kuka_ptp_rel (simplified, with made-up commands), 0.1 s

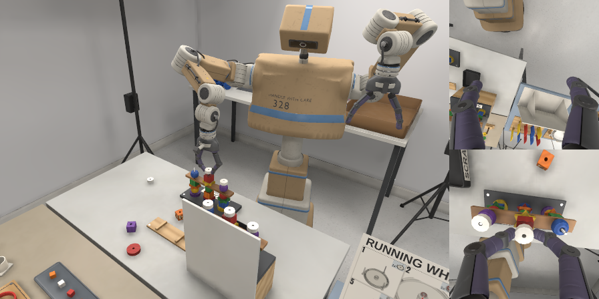R joints 119 33 -128 103 -64 18 -99, 403 -289 970, 0 0 -100, -26 -96 0, 22, tips 0 -20 145, 0 19 146. L joints 154 16 -131 85 -85 59 50, 377 250 1237, 3 0 -100, -1 100 0, 126, tips 0 75 146, 0 -74 147. Torso joints 529. Base. Camera 1353 46 1630, -84 -24 -49, -28 96 1

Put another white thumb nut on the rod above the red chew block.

R: PTP_REL {A1 -0.86, A2 0.44, A3 1.43, A4 0.09, A5 -1.17, A6 -0.89, A7 -0.12}
R: GRIP(7.4)
L: PTP_REL {A1 0.00, A2 0.04, A3 0.04, A4 0.06, A5 0.01, A6 -0.03, A7 0.05}
